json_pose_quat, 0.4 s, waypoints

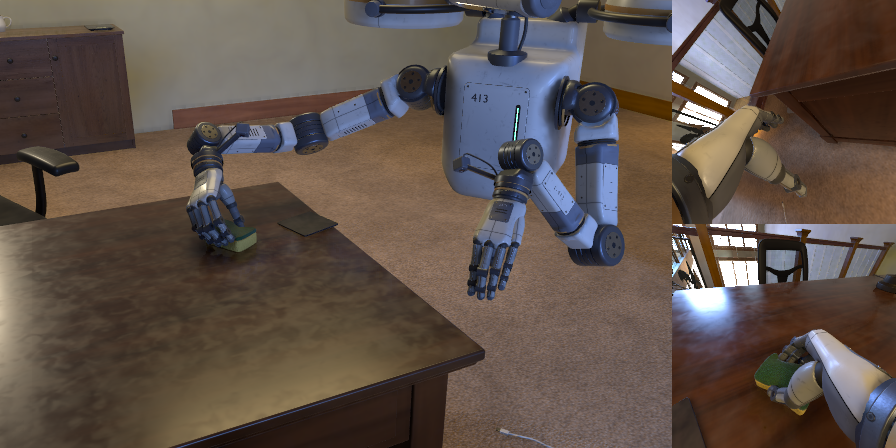R 476 -391 757, 1 56 -83, 98 17 12, 43, tips 17 16 124, 21 75 126, 4 73 126, -13 69 122, -27 70 109. L 384 86 737, 0 0 -100, -100 0 0, 96, tips 15 12 123, 21 -106 124, 4 -106 125, -13 -107 122, -28 -104 102. Camera 1427 349 1286, -81 -44 -40, -47 88 0
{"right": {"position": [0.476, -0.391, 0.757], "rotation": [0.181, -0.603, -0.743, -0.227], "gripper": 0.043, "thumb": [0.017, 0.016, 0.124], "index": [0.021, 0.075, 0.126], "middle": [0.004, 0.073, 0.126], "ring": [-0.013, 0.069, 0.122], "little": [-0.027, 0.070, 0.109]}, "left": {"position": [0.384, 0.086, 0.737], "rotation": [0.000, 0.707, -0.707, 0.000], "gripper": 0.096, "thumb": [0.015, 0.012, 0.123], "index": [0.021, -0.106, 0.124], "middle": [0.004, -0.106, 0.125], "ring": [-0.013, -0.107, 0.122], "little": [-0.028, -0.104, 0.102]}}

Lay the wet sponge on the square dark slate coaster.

{"right": {"position": [0.415, -0.393, 0.756], "rotation": [0.185, -0.603, -0.743, -0.224], "gripper": 0.028, "thumb": [0.016, 0.021, 0.124], "index": [0.021, 0.073, 0.125], "middle": [0.004, 0.071, 0.125], "ring": [-0.013, 0.068, 0.121]}}
